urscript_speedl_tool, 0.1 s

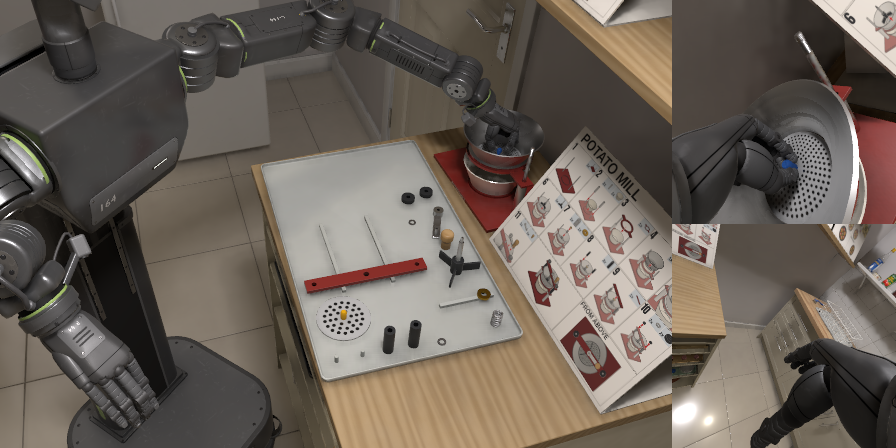R -254 694 430, 0 100 0, 84 0 -54, 81, tips 13 -10 103, 18 89 104, 3 90 105, -11 90 102, -24 88 86. L 359 910 1148, 3 100 0, -100 3 2, 4, tips 13 -29 104, 20 -45 105, 5 -46 105, -9 -36 47, -18 -35 42. Base. Camera 1012, 0 70 71, 100 0 0

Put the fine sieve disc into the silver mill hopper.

speedl(in_tool([0.000, 0.000, 0.000, 0.00, 0.00, 0.00]), a=5) # right
rq_move(0) # right
set_thumb([0.000, 0.000, 0.000]) # right
set_index([0.000, 0.000, 0.000]) # right
set_middle([0.000, 0.000, 0.000]) # right
set_ring([0.000, 0.000, 0.000]) # right
set_little([0.000, 0.000, 0.000]) # right
speedl(in_tool([0.000, 0.000, 0.000, 0.00, 0.00, 0.00]), a=5) # left
rq_move(242) # left
set_thumb([0.000, 0.021, 0.000]) # left
set_index([0.000, -0.021, 0.000]) # left
set_middle([0.000, -0.021, -0.001]) # left
set_ring([0.000, 0.000, 0.000]) # left
set_little([0.000, 0.000, 0.000]) # left
set_base([0.000, 0.000, 0.00])
